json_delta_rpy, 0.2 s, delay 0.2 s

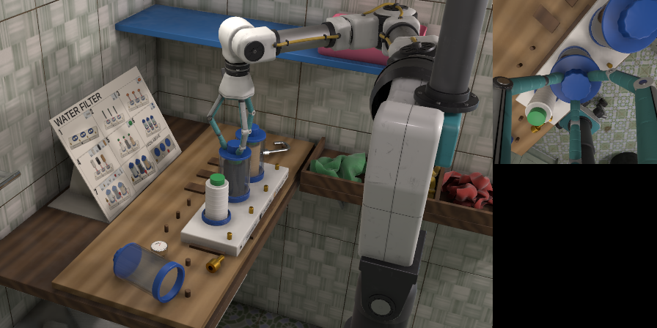R 452 -420 978, 0 -2 -100, -98 -22 1, 37, tips 0 -24 199, 23 13 199, -20 12 199. Base. Camera -25 841 1702, 29 -82 -50, -93 -36 5

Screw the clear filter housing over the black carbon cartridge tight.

{"arm": {"position": {"x": -0.3, "y": 0.7, "z": -0.1}, "rotation": {"roll": 0.0, "pitch": -0.5, "yaw": -24.2}, "grip": 0.12, "thumb": {"thumb_x": 0.0, "thumb_y": 4.5, "thumb_z": -1.0}, "index": {"index_x": -5.1, "index_y": -3.3, "index_z": -2.0}, "middle": {"middle_x": 4.8, "middle_y": -2.5, "middle_z": -2.1}}}
